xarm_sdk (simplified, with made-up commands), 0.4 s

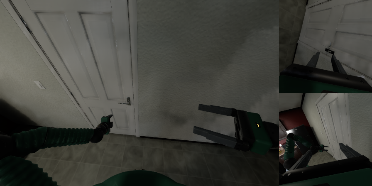R 306 -216 1610, 51 81 -28, 83 -55 -9, 110. L 535 227 1231, 77 0 -64, 64 1 77, 48. Base. Head 0 43. Camera 117 -1 1908, 73 0 -68, 0 -100 0
right.set_servo_cartesian([306.5, -216.4, 1610.4, -161.5, -72.6, 38.6])
right.set_gripper_position(850)
left.set_servo_cartesian([535.4, 226.6, 1231.0, 129.8, 0.3, 90.2])
left.set_gripper_position(370)
base.move(0.0, 0.0, 0.0)
head.move(-0.1, 42.9)

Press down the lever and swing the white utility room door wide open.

right.set_servo_cartesian([305.0, -216.6, 1610.7, -161.9, -72.7, 39.0])
left.set_servo_cartesian([534.2, 226.3, 1231.5, 129.7, 0.3, 90.2])
base.move(80.4, -34.1, 2.6)
